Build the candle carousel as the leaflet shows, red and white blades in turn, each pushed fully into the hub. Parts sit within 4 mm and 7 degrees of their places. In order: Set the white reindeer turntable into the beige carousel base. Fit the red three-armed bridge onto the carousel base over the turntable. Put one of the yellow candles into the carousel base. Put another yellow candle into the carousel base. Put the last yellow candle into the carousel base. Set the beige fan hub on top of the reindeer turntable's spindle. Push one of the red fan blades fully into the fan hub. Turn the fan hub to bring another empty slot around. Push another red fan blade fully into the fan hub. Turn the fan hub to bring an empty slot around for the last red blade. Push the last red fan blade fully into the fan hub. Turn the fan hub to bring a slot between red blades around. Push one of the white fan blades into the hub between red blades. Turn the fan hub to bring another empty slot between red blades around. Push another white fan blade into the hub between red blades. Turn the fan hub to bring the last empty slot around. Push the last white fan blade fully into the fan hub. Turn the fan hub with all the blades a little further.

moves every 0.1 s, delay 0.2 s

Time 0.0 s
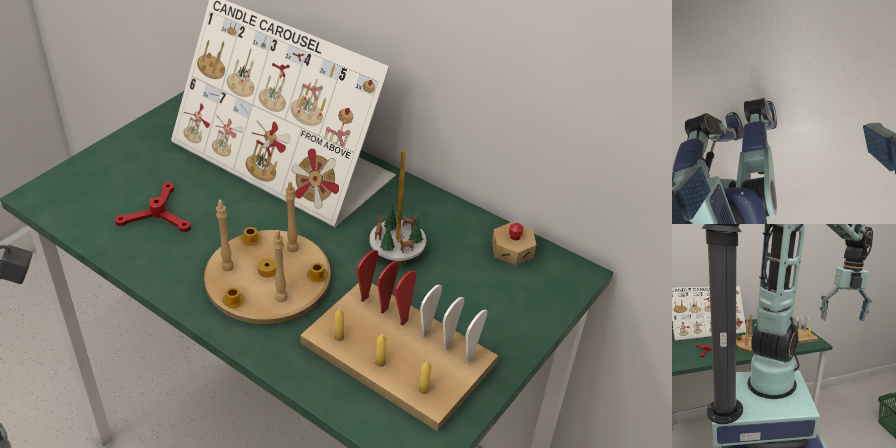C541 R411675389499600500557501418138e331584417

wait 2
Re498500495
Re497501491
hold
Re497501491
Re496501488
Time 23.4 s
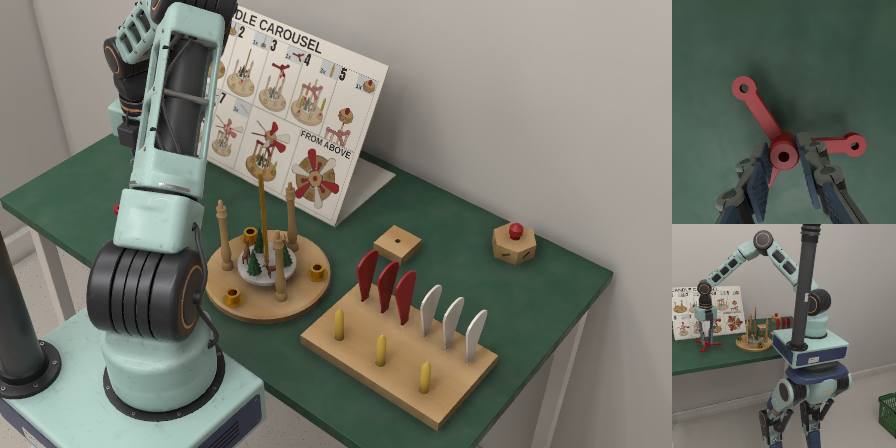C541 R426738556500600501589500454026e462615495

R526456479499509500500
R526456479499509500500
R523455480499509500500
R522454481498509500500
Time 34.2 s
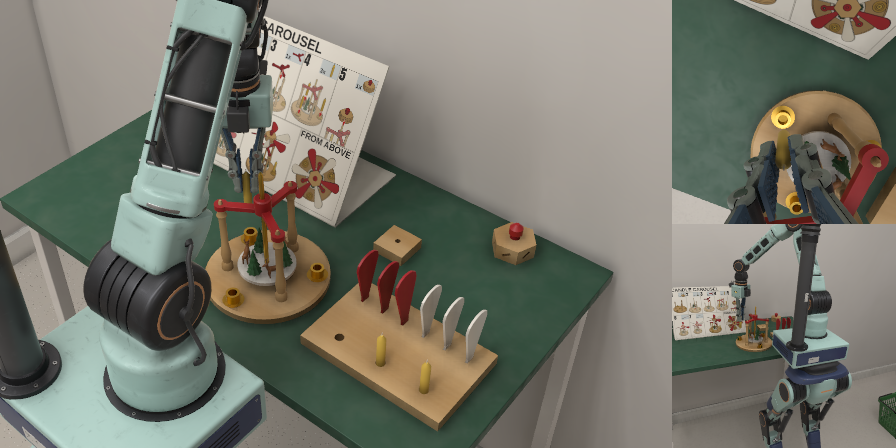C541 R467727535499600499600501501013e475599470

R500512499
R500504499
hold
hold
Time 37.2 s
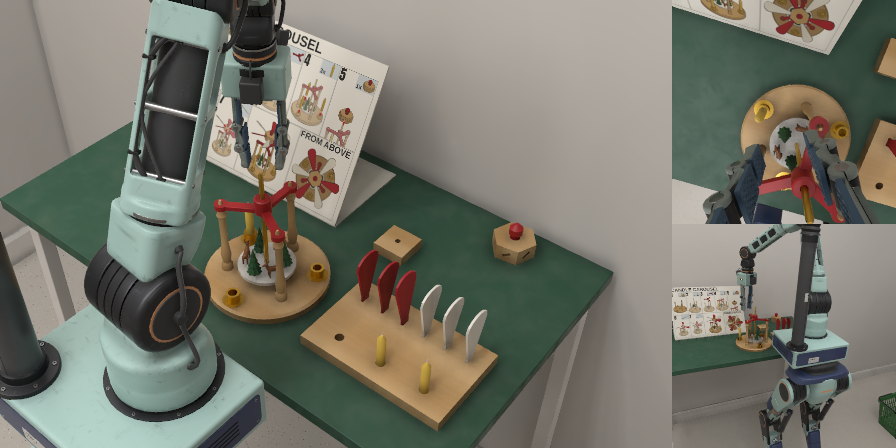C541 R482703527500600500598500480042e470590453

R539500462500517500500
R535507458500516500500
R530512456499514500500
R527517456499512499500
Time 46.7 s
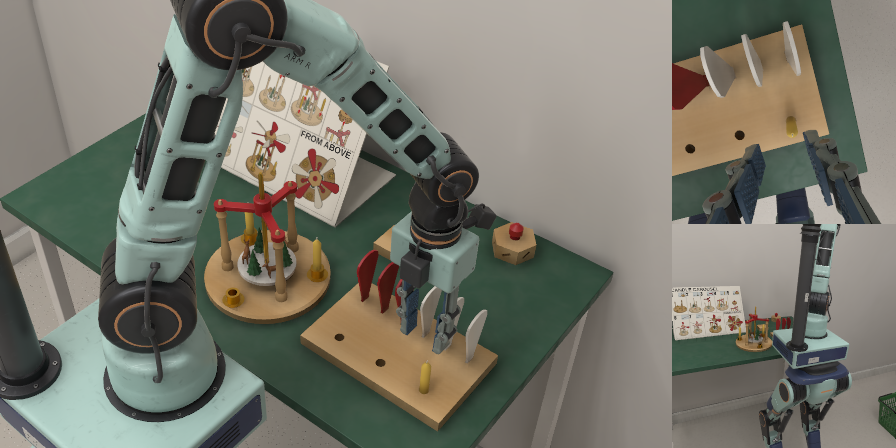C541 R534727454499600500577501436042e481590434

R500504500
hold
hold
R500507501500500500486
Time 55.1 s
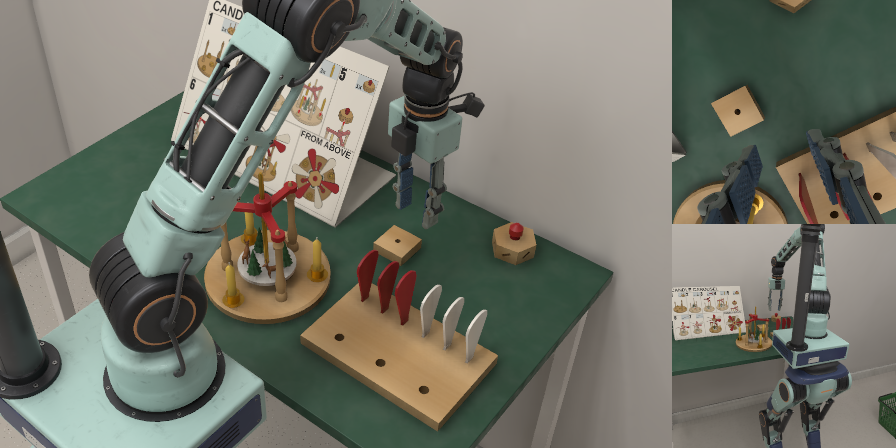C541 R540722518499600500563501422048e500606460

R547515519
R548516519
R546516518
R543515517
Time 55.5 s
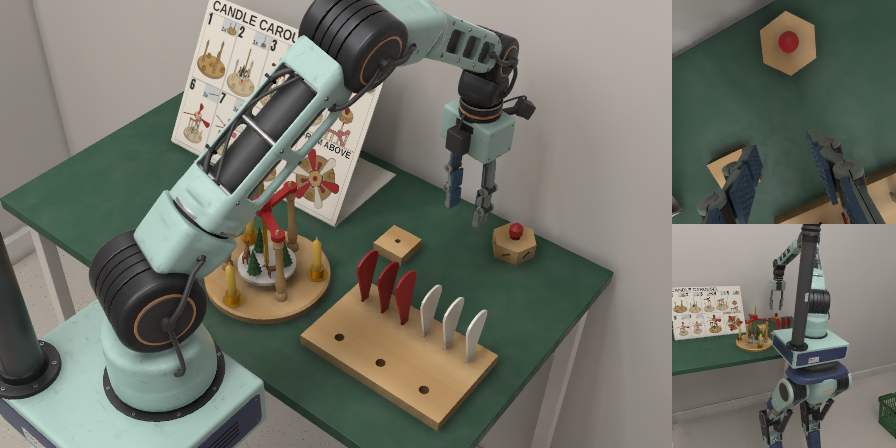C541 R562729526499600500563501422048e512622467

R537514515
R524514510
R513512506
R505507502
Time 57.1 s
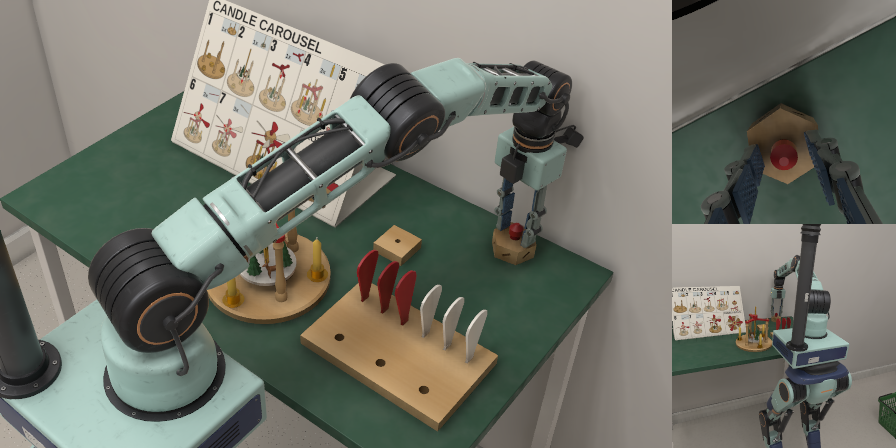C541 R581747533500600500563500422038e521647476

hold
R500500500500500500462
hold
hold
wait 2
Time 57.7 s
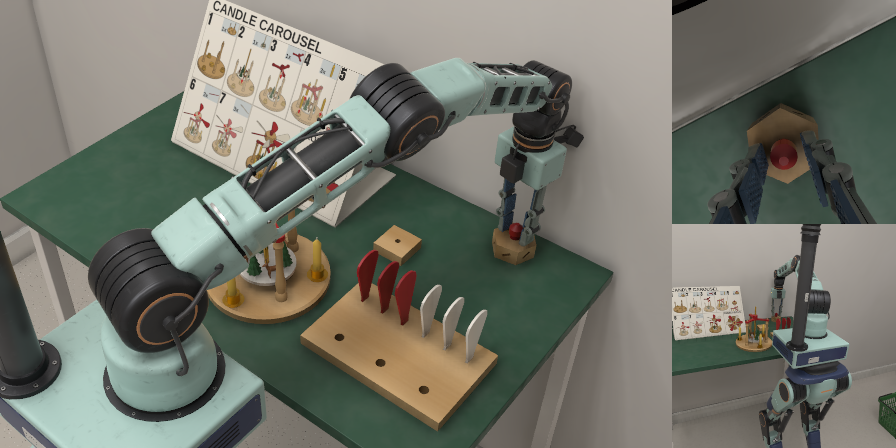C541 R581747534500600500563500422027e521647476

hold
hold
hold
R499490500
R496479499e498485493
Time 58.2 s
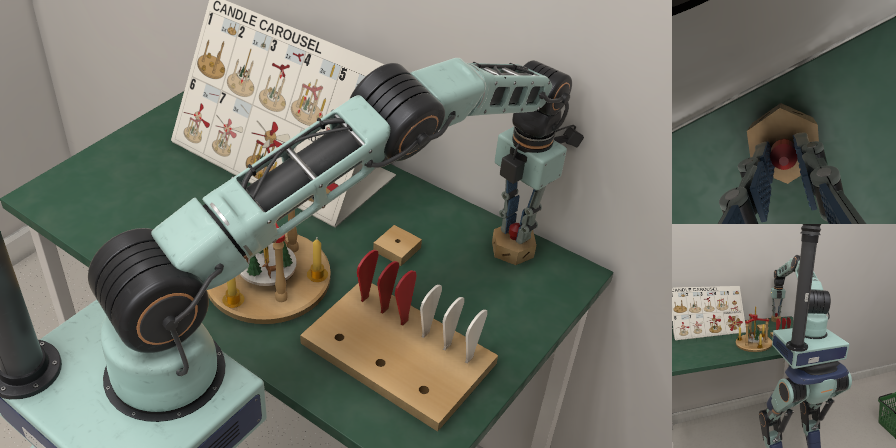C541 R581747533500600500563500422022e521647476

R488466498500498500500
R480460496500496500500
R470460495500495500500
R462464493500495501500
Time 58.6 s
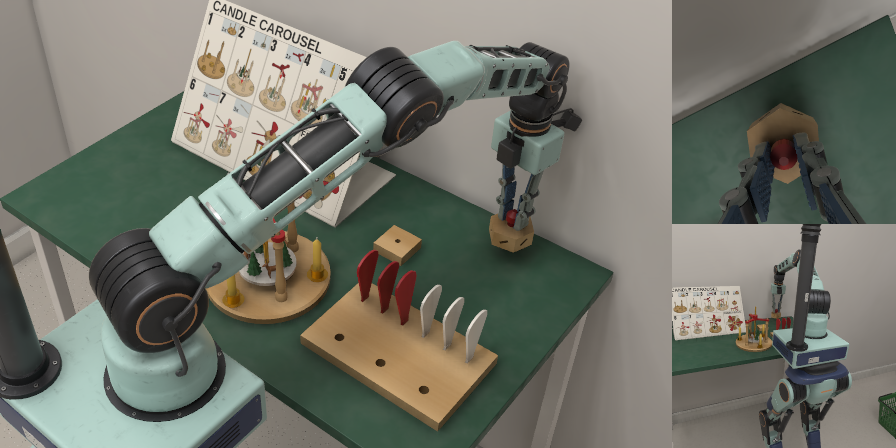C541 R574732532501600500566500425022e518635472

R458466492499495501500
R459468492499495501500
R458468493499494501500
R458467492499494501500
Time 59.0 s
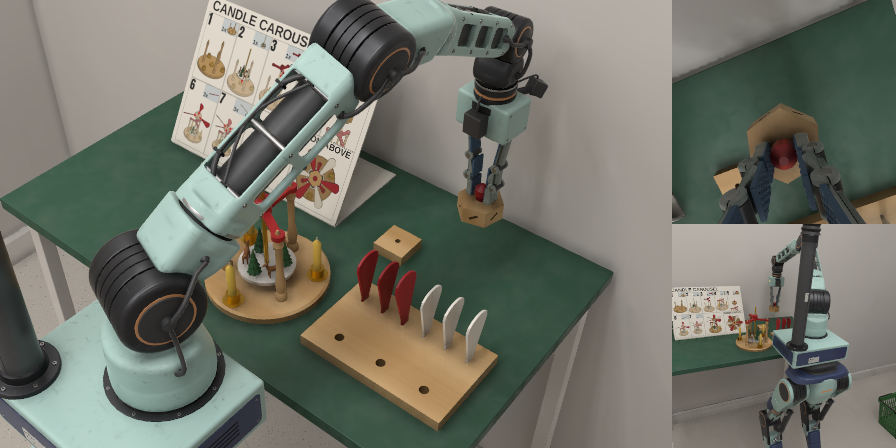C541 R558719530501600500571500429022e508616465

R459465492499495501500
R461464493500495501500
R463463493500495501500
R461462493499495501500
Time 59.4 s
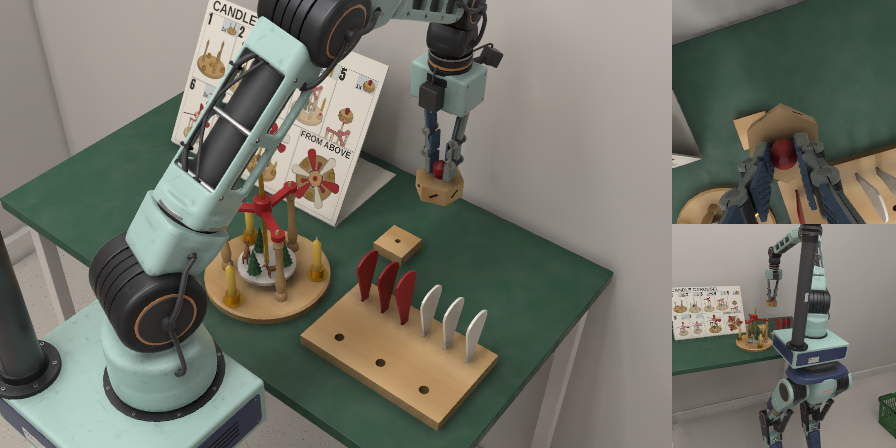C541 R541704526501600500576500435022e495602458

R460464493499494501500
R458466493499494501500
R456470493499494501500
R453476493499494501500
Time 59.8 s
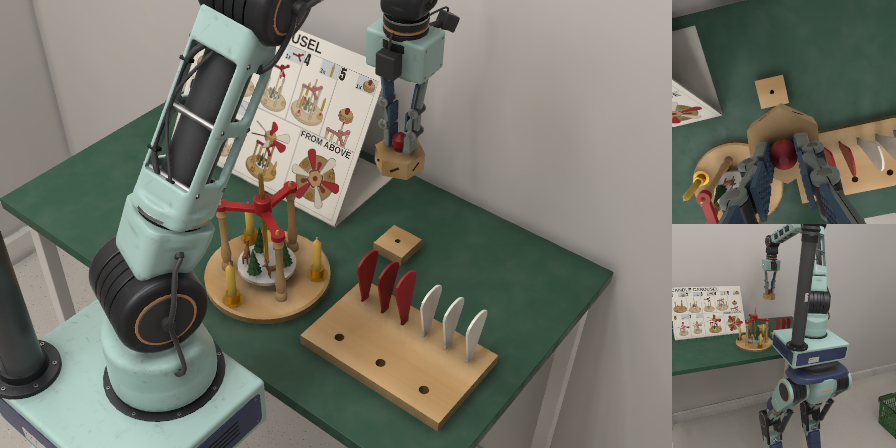C541 R523689523501600500582500442022e480592451

R451485493500495501500
R448491493500495501500
R447497493499495501500
R447503493499495501500
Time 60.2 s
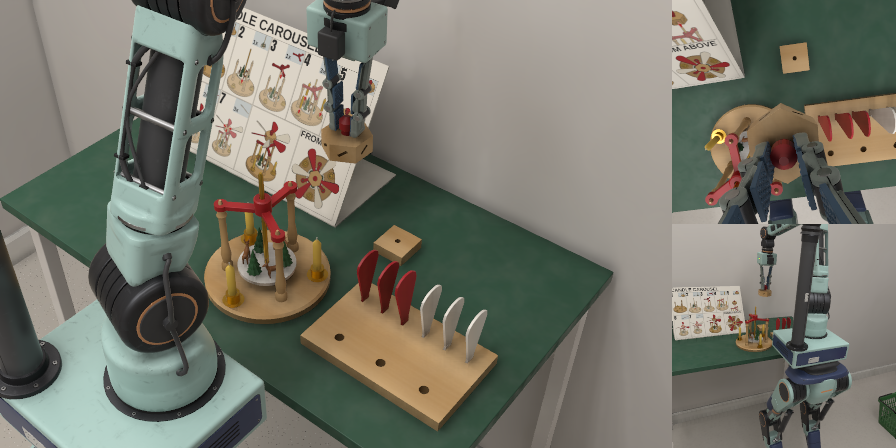C541 R502681520500600500586500449022e466586443

R451508494
R454511495500498501500
R467512495
R480511497
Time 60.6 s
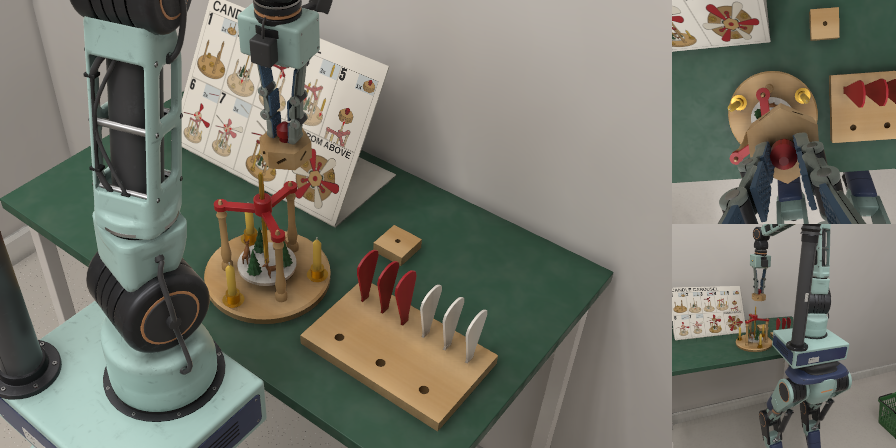C541 R480684517500600499588500453022e456585438

R492507499
hold
R500500500
hold
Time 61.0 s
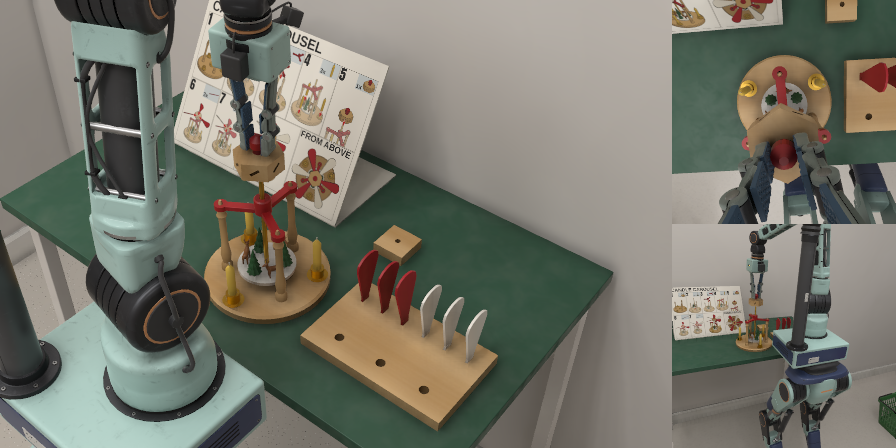C541 R475687517499600499589500454022e454584438

R500500500
R500503500
R501507500
R501509500
R500509500
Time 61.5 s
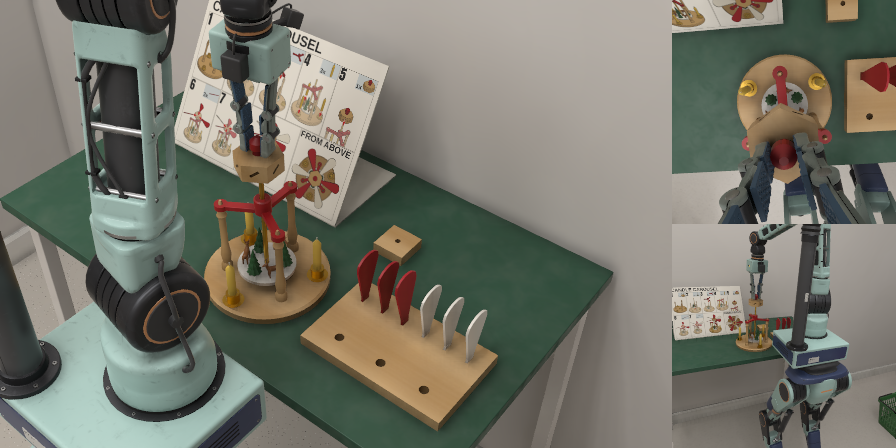C541 R475689516500600499589500454022e455584438

R500509500
R500509500501500500500
R500510500
R500509500
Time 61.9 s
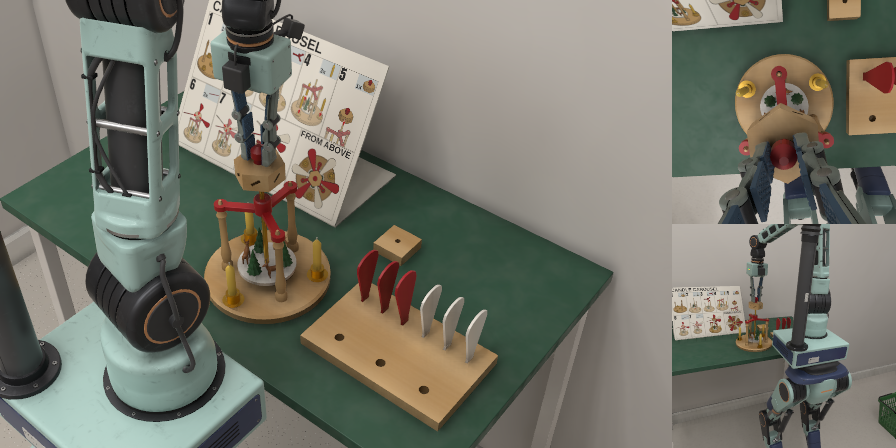C541 R475693517499600500589500454022e456585440

hold
R500501500
hold
hold
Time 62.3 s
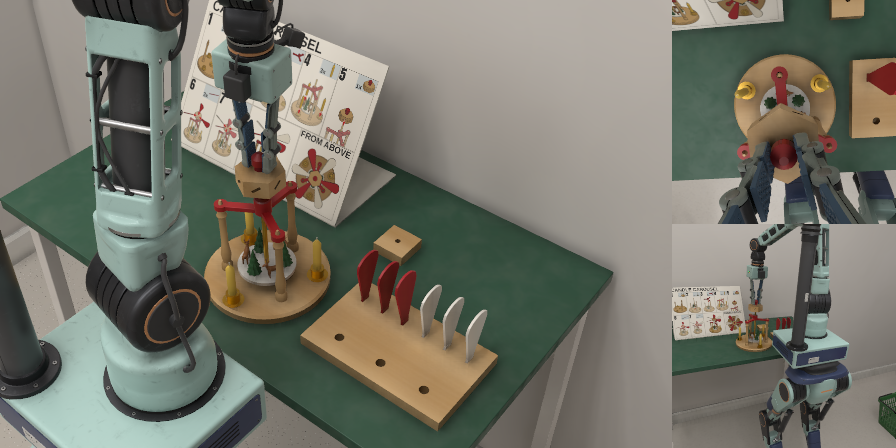C541 R475695517500600500589500454022e457585440

R500501500500500500513
hold
hold
hold
hold
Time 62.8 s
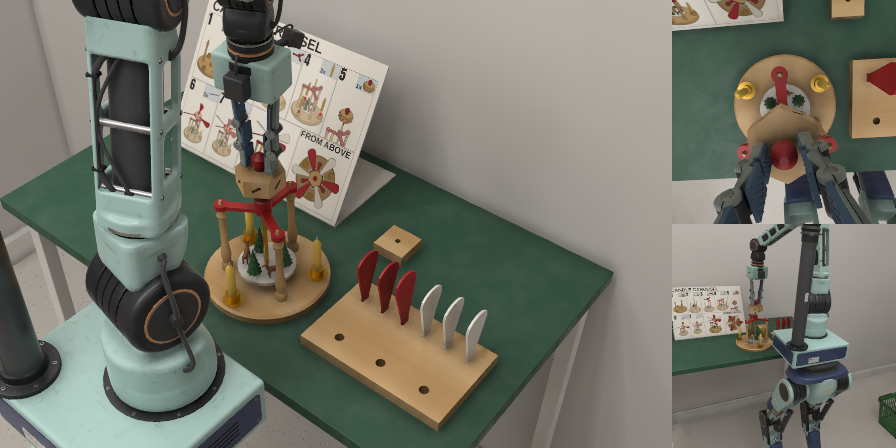C541 R475696517500600500589500454035e457585440

hold
R500489500
R501479499
R506474497500501500500
R513473494499502500500
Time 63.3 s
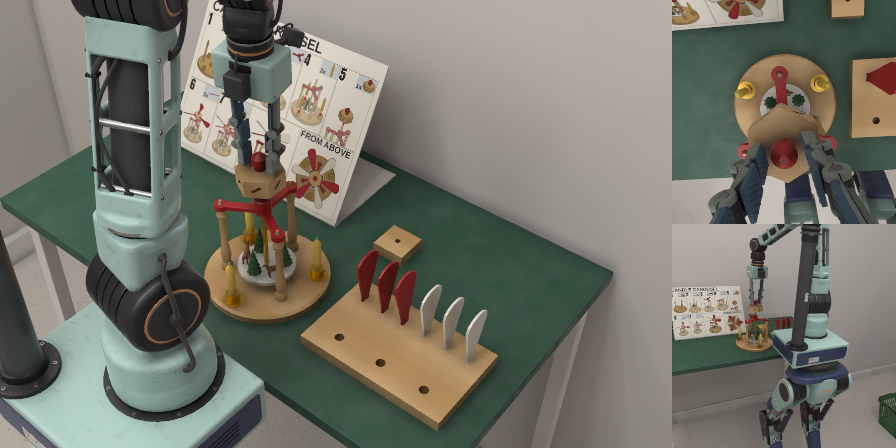C541 R475693517500600500589500454036e455584438

R528479488499503500500
R540490483500504500500
R545506482500505500500
R544520482500506499500
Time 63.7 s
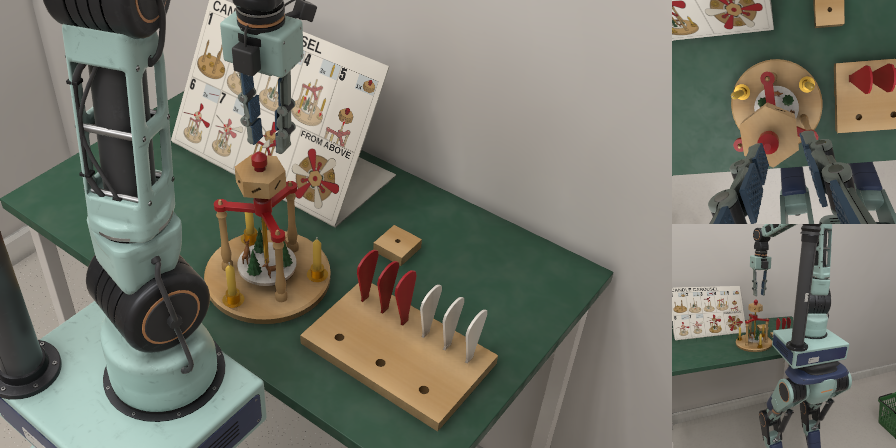C541 R486682511499600500587501450036e453584435

R539531485499505499500
R534539486499505500500
R530543488500505499500
R526544489500505499500e530507510
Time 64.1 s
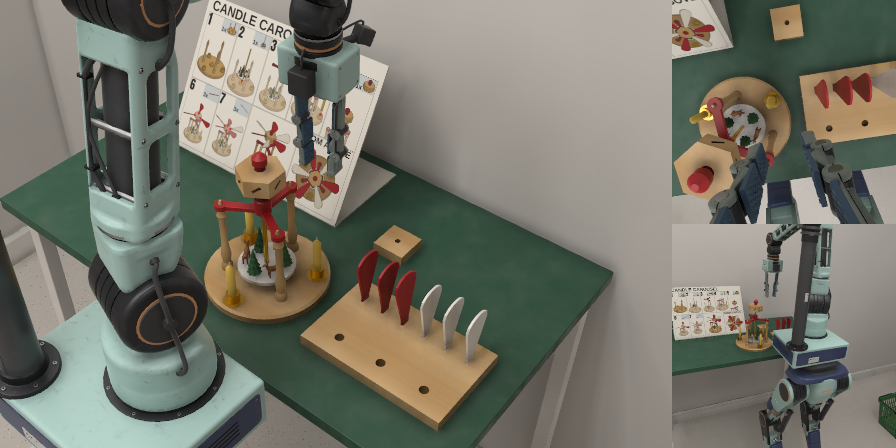C541 R501692505499600500583500444036e461585439

R521545491500505499500
R518545493501504499500
R509537497501502499500
R503527499500501499500
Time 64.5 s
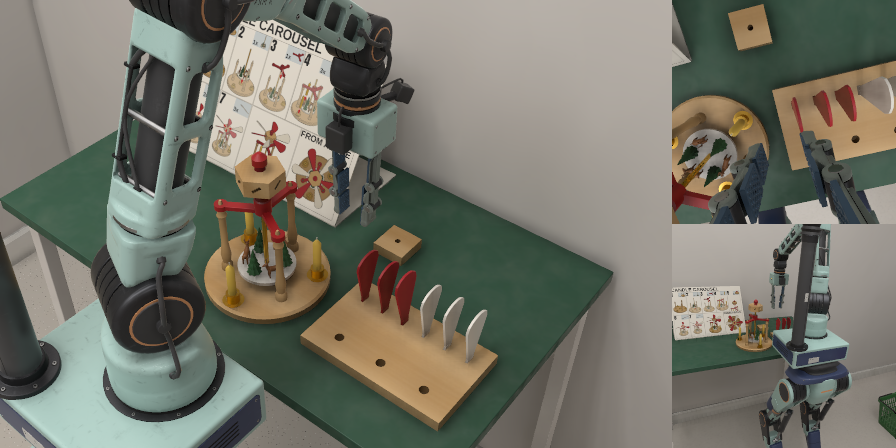C541 R512712500499600500578500438036e475589444

R500514500
hold
hold
hold
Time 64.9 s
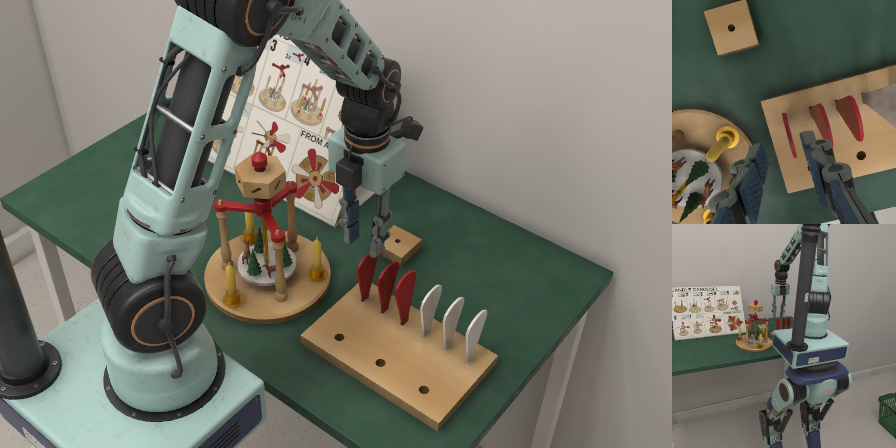C541 R514722500500600500577500437036e479591447

R502502499500500500484
R503505499
R503513499
R501520500
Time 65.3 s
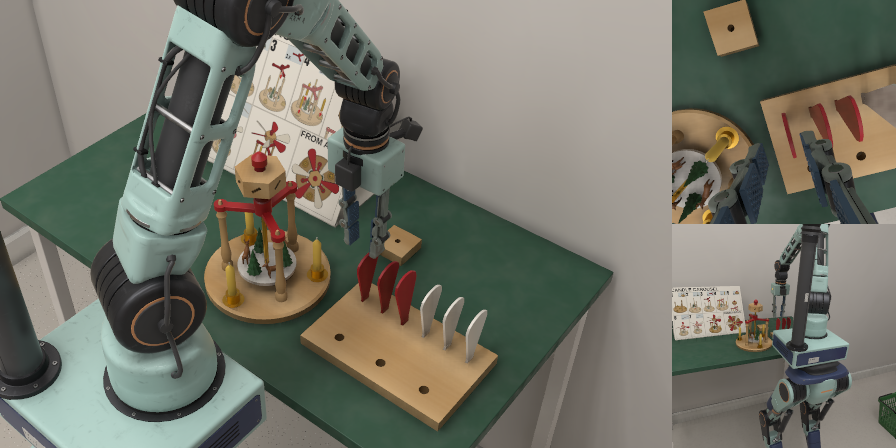C541 R514722499500600500577500437036e480591447

R500523500
R500519500
R500510500
R499503500
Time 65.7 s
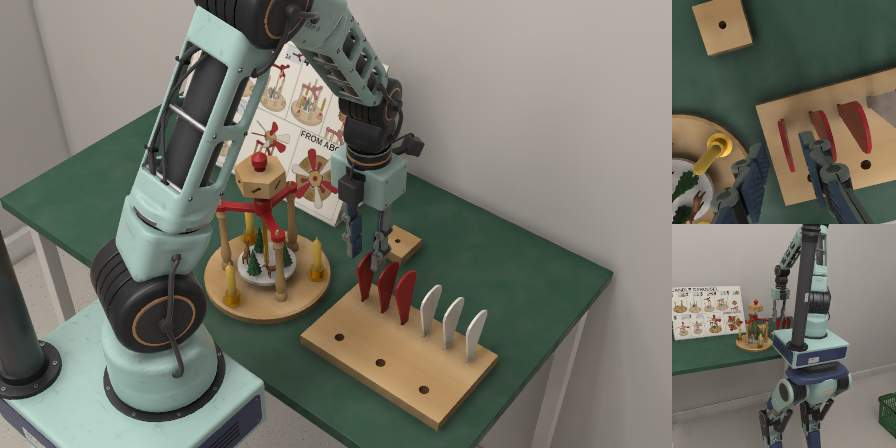C541 R515731499500600499577500437023e485594451

hold
R500500500
hold
hold
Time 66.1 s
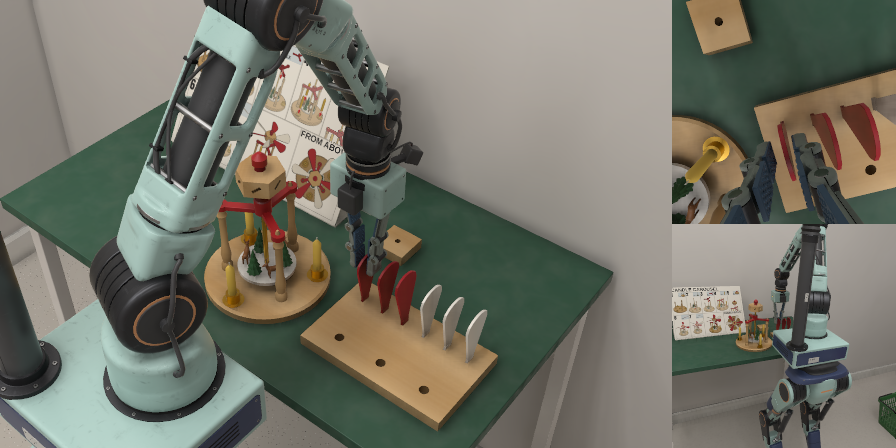C541 R515732499500600500577500437020e486595451

R500500500500500500480
hold
hold
hold
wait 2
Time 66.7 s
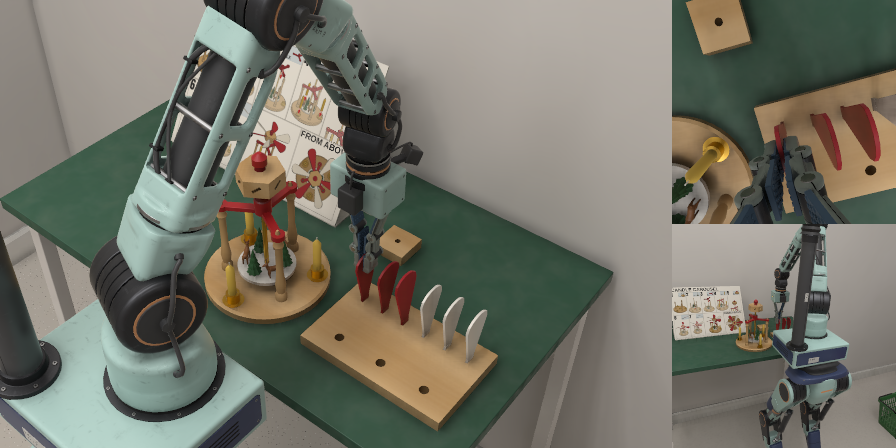C541 R515732499500600500577500437003e486595451

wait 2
R500491500
R500482500501500500500
R500479499503499502500
R500480497505498504500
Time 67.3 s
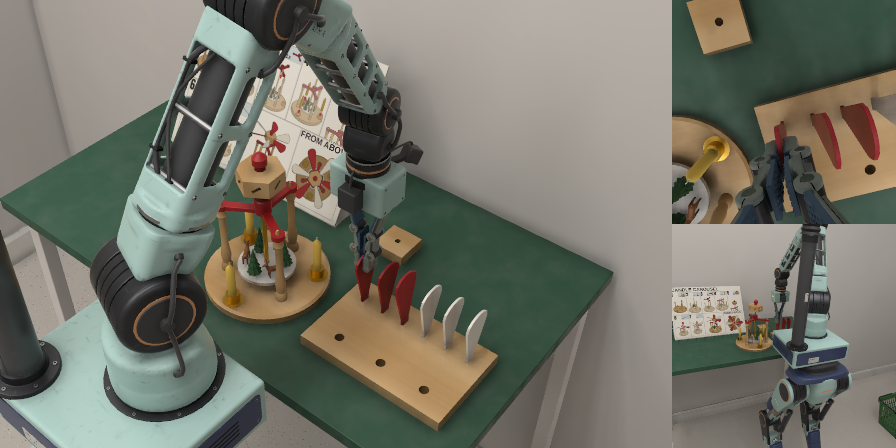C541 R515728499500600500577500437003e483593449

R500479495508496507500
R500476493512495509500
R501474492514494510500
R501474490514494510500
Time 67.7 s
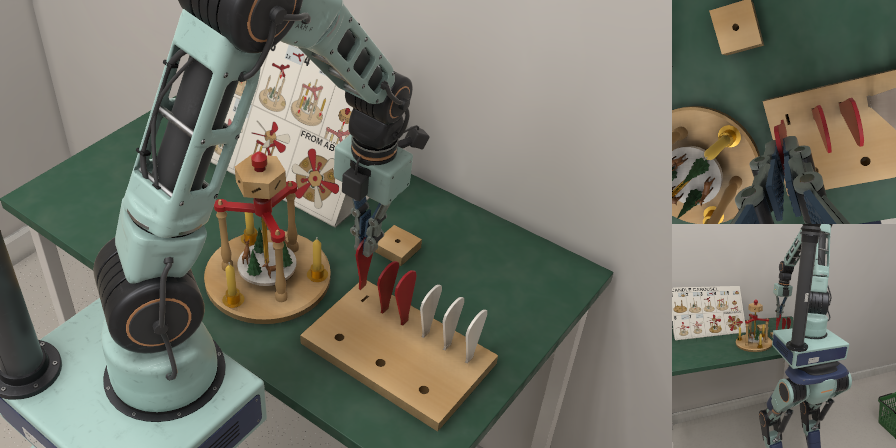C541 R515720498493599510580512441003e479589439

R502475489514494511500
R503477488515494511500
R505481487515493511500
R505486486515493510500
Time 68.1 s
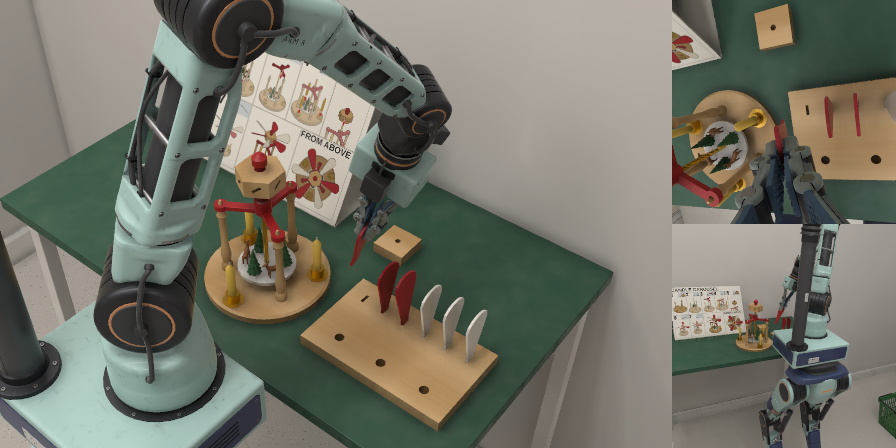C541 R515707493475591533580539455003e477588431

R505491485515494511500
R505495485514494511500e531514477
R505499487514494510500
R503502489514494510500
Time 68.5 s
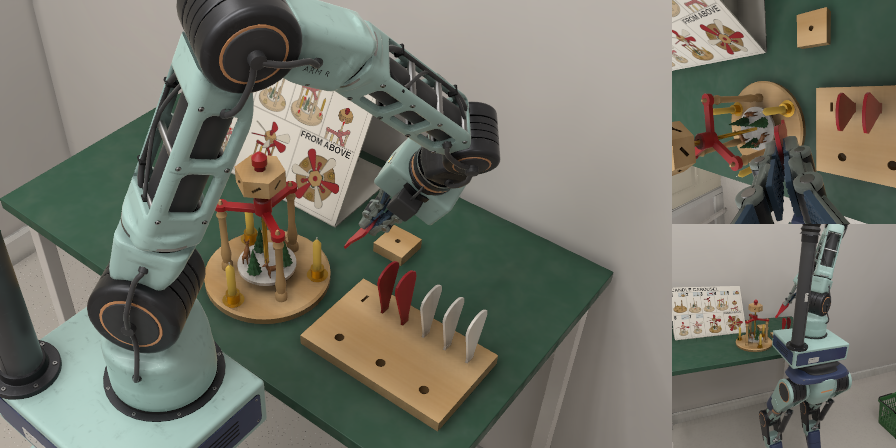C541 R517703487458576549576559474003e487592422

R501503491514494510500
R500503493515494510500
R497503497515494510500
R494503501514494510500
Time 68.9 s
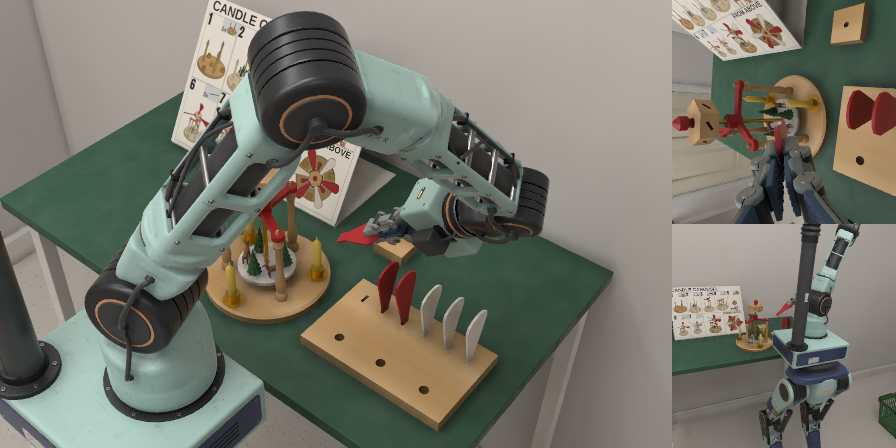C541 R518703483443557559568573496003e502602412

R492501506514494510500
R490500509514494510500
R488499510514494510500
R487499511514494510500
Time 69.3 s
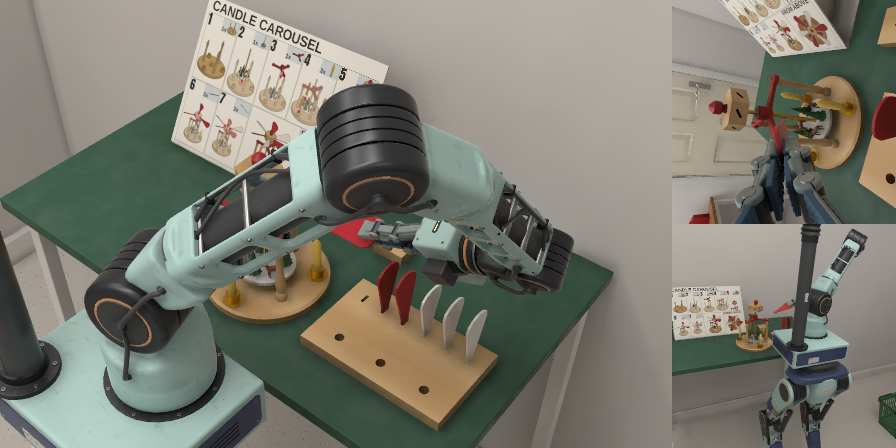C541 R515704484431536563557581516003e515616407

R487498511513495509500
R489499511511496507500
R488499511508497505500
R489500509
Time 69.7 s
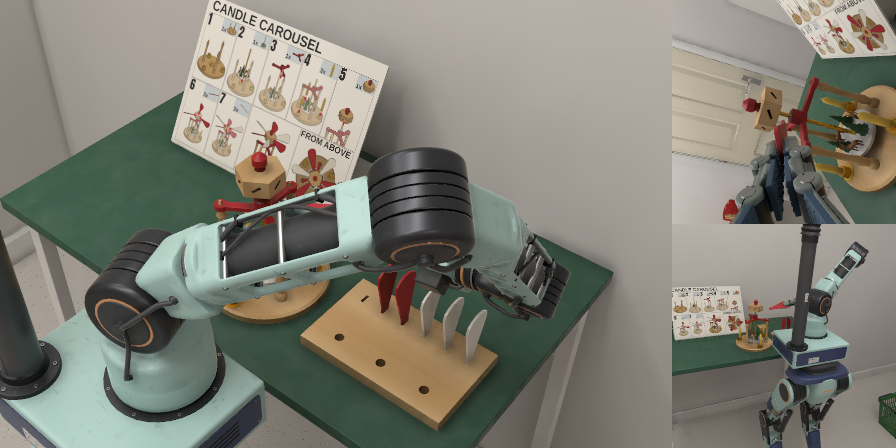C541 R510703489422513562543582537003e525629405

R492500505501500501500
hold
hold
hold
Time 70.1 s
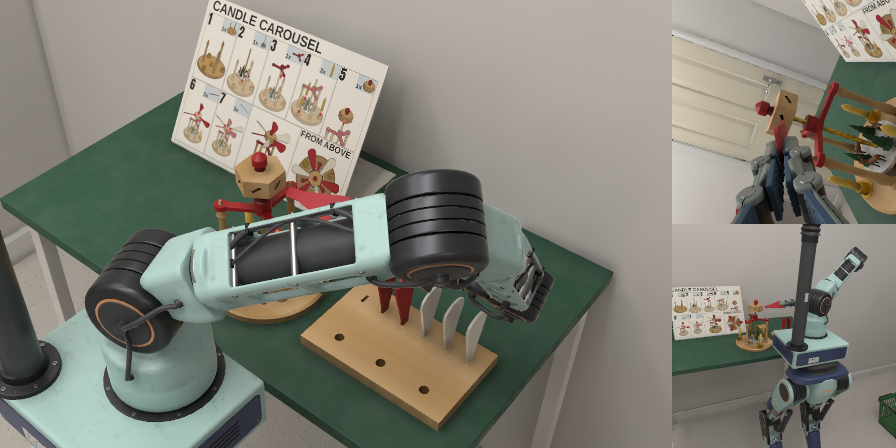C541 R506703492421507561539582542003e526631406

R496500504
R492499508500500501500
R491499508
R492500506
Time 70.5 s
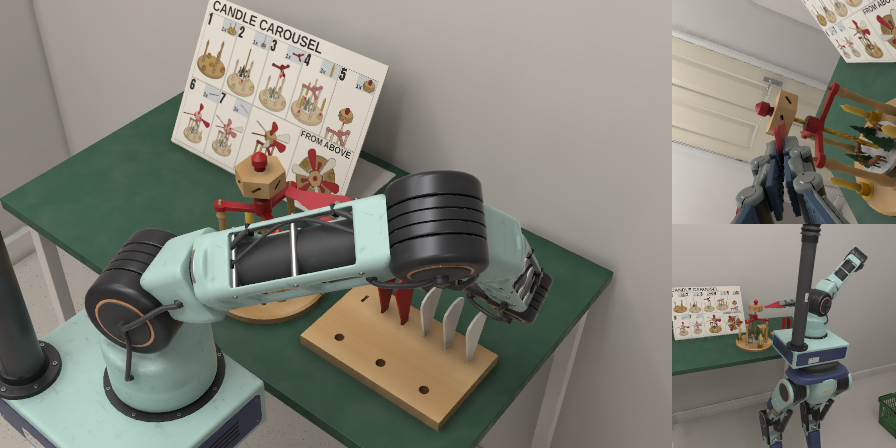C541 R505703494421506561539582542003e526631406

R493501505
R493501505
R492500506
R492500506499500500500
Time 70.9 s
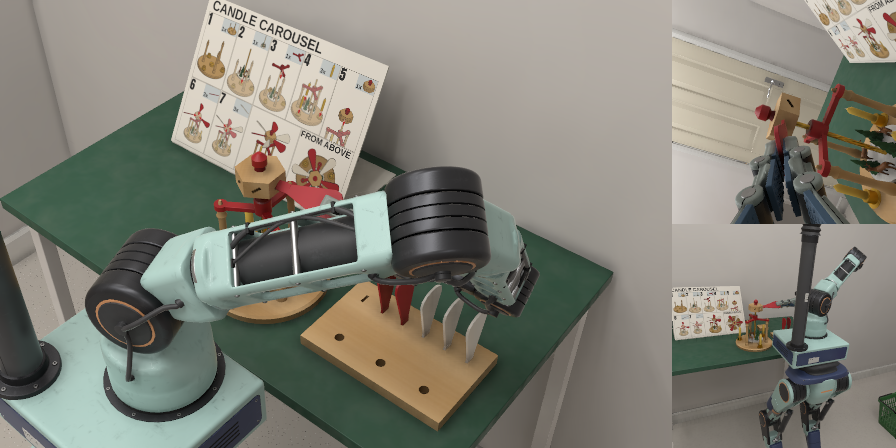C541 R501703496421506561538582542003e526631407

R494500505
R496500503
R498500501
hold
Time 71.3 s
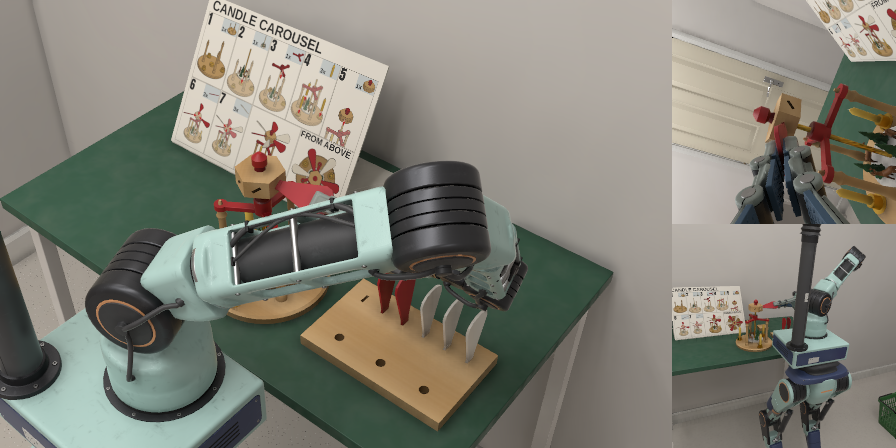C541 R498703498421506561538582541003e526630408

hold
R500500501500499500530
hold
hold
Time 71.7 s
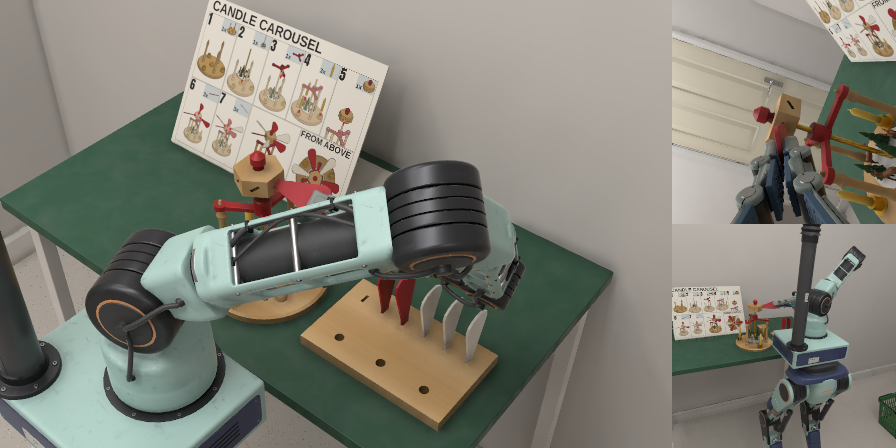C541 R498703498421506561538582542004e526630409

hold
hold
hold
hold
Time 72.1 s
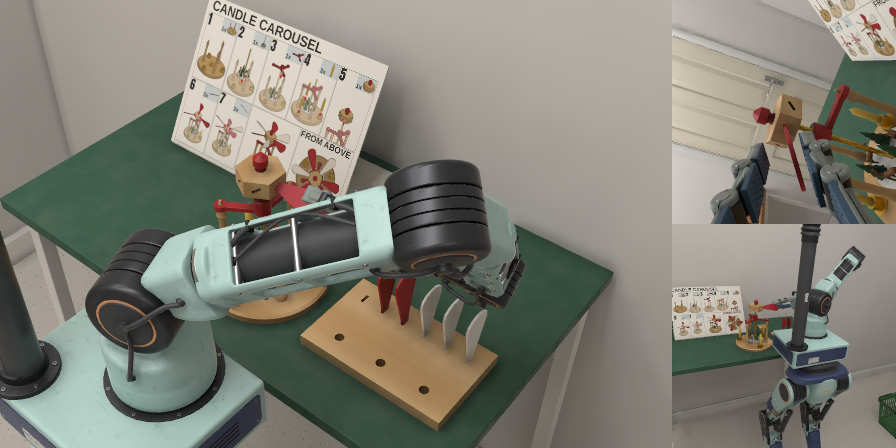C541 R498703499420506560538582542036e527630409

hold
Re501504494
Re502509487
Re502512483
R504500497500501500504e500509485
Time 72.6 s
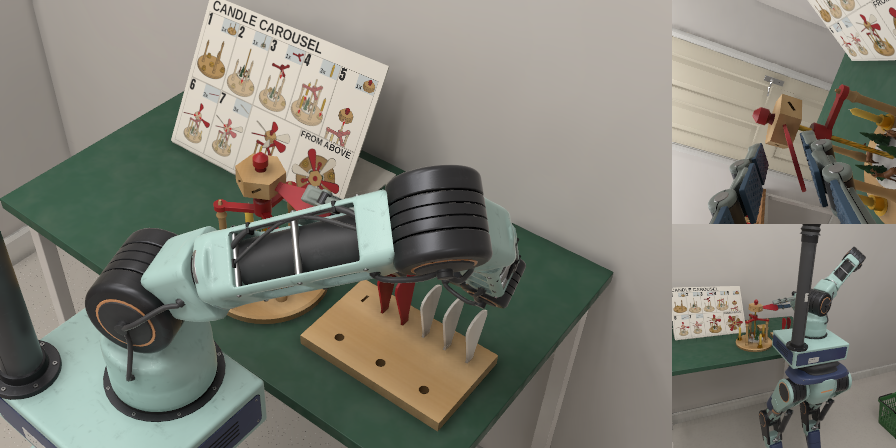C541 R498703499420506560538582542036e527632406

R511500491e499504489
R516498487500500499500e498500493
R517497487499499499500
R515494488499498497500
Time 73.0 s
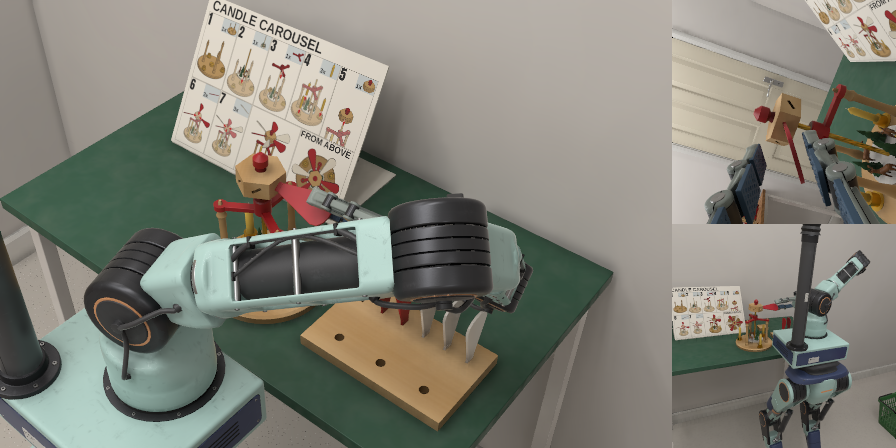C541 R504703494421507561539582541040e527634401

R513491490498497492500
R511485491496496488500e483466511
R509480490495495485500
R507476490494494484500
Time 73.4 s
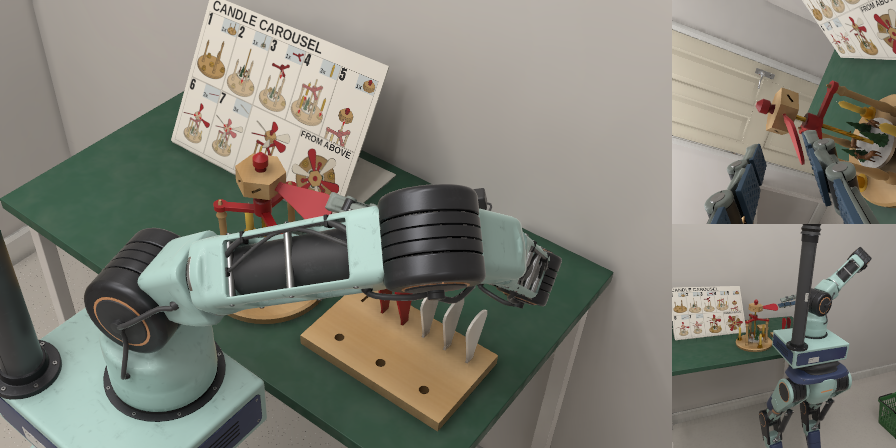C541 R509698490420521556548578540040e522626403

R505473490494494484500
R501470492495494483500
R494467493495494484500
R487466495495494484500
